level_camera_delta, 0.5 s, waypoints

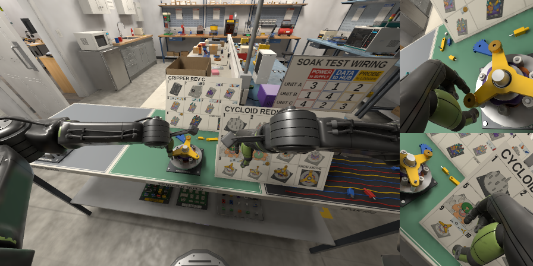R 131 344 272, 0 100 0, -11 0 99, 25, tips 15 19 124, 15 75 125, 7 44 74, -10 40 66, -21 39 59. L -124 424 365, 0 100 1, 25 1 -97, 16, tips 15 -25 124, 15 -68 126, 6 -43 74, -10 -40 66, -21 -39 60. Base. Head 0 41. Camera 1395, 0 66 75, 100 0 0

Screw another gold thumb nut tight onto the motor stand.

R501500500500500500499t500501500i500501501m500500500r500500500l500500500 L500501501500500500484t500496500i500506500m500500500r500500500l499500499 B500500500 E500500
